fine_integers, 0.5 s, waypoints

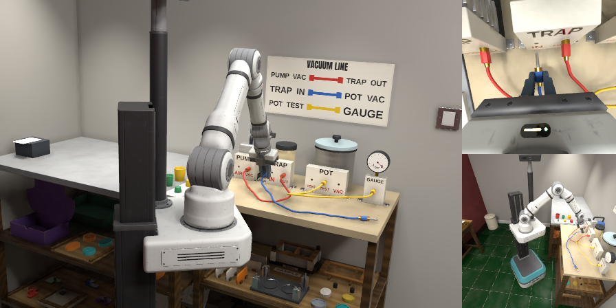R 390 548 62, 24 28 -93, 78 -63 1, 16. Base. Camera -163 -1274 636, 21 95 -25, 98 -20 4
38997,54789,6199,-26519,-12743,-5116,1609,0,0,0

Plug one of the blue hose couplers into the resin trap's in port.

39272,55080,6161,-26502,-12736,-5149,30,6,0,-1
